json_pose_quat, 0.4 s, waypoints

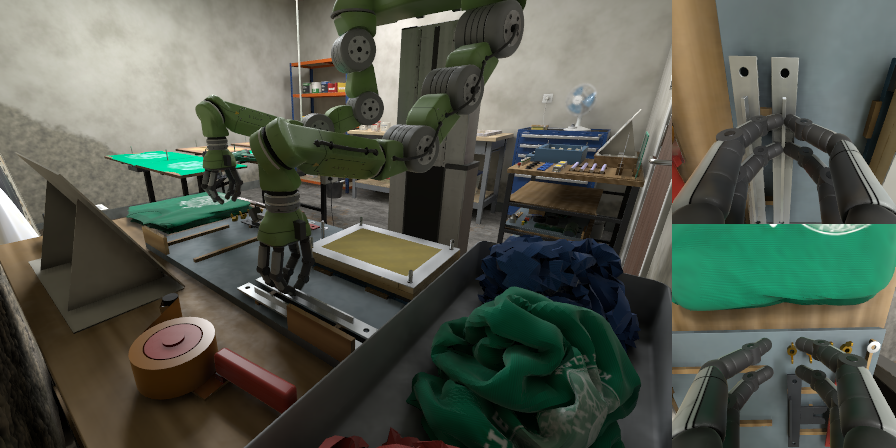R 441 -422 94, 0 0 -100, -100 -1 0, 25, tips 18 -21 147, 18 21 147, -18 21 147, -18 -21 147. L 611 66 44, 0 0 -100, -100 0 0, 0, tips 18 6 146, 18 -8 146, -18 -8 146, -18 7 146. Base. Camera 960 490 356, -71 -62 -33, -65 76 -1
{"right": {"position": [0.441, -0.422, 0.094], "rotation": [0.001, 0.711, -0.703, -0.002], "gripper": 0.025, "thumb": [0.018, -0.021, 0.147], "index": [0.018, 0.021, 0.147], "middle": [-0.018, 0.021, 0.147], "ring": [-0.018, -0.021, 0.147]}, "left": {"position": [0.611, 0.066, 0.044], "rotation": [0.002, 0.708, -0.706, 0.001], "gripper": 0.000, "thumb": [0.018, 0.006, 0.146], "index": [0.018, -0.008, 0.146], "middle": [-0.018, -0.008, 0.146], "ring": [-0.018, 0.007, 0.146]}, "base": [0.000, 0.000, 0.000]}

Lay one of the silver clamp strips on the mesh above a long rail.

{"right": {"position": [0.442, -0.423, 0.094], "rotation": [-0.002, 0.711, -0.704, -0.005]}, "left": {"position": [0.611, 0.067, 0.074], "rotation": [-0.001, 0.707, -0.707, 0.001], "thumb": [0.018, -0.017, 0.132], "index": [0.018, 0.027, 0.123], "middle": [-0.018, 0.026, 0.123], "ring": [-0.018, -0.026, 0.125]}, "base": [0.000, 0.001, 0.000]}
